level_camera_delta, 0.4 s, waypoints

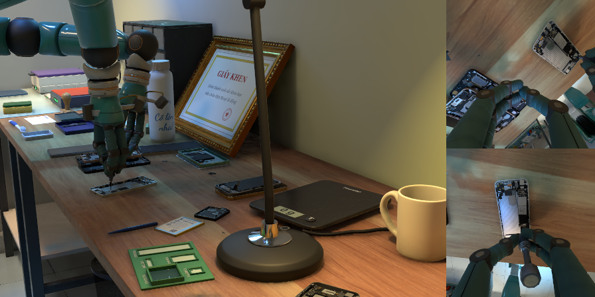R -236 335 1194, 1 100 0, 61 0 -79, 3, tips 0 -9 145, 12 9 146, -12 13 145. L -232 335 1341, -20 95 -23, -33 -29 -90, 0, tips 0 6 145, 12 -4 146, -12 -3 146. Base. Camera 391, -1 25 97, 100 2 0

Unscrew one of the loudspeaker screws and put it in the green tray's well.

R498502500499420500497t500520490i500491497m500478490 L501500500499500500500t500498499i500502499m500502500 B501500500
